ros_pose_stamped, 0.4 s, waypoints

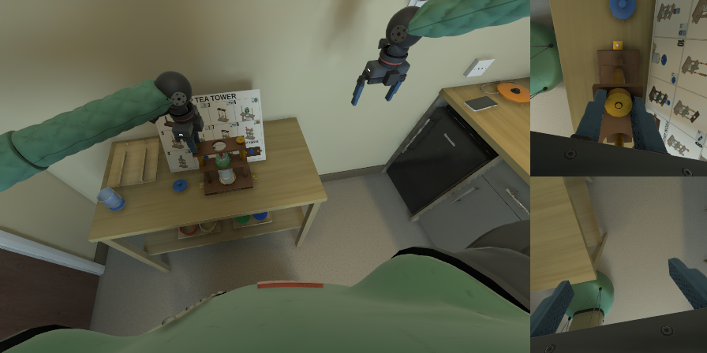R 662 -476 339, 0 0 -100, 0 -100 0, 110. L 657 116 249, 0 0 -100, 97 -24 0, 29. Base. Camera 132 -16 806, 54 -11 -84, -19 -98 0
right_pose: {position: {x: 0.6618, y: -0.4757, z: 0.3385}, orientation: {x: -1.000, y: 0.000, z: 0.001, w: 0.001}}
right_gripper: {position: 0.1100}
left_pose: {position: {x: 0.6567, y: 0.1161, z: 0.2490}, orientation: {x: -0.789, y: -0.615, z: -0.002, w: 0.001}}
left_gripper: {position: 0.0290}
base: {forward: 0.0000, left: 0.0000, turn_left: 0.000}

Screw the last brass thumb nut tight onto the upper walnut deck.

right_pose: {position: {x: 0.6619, y: -0.4758, z: 0.3384}, orientation: {x: -1.000, y: 0.000, z: 0.001, w: 0.001}}
left_pose: {position: {x: 0.6570, y: 0.1165, z: 0.2488}, orientation: {x: -0.964, y: -0.266, z: -0.002, w: 0.001}}
left_gripper: {position: 0.0000}
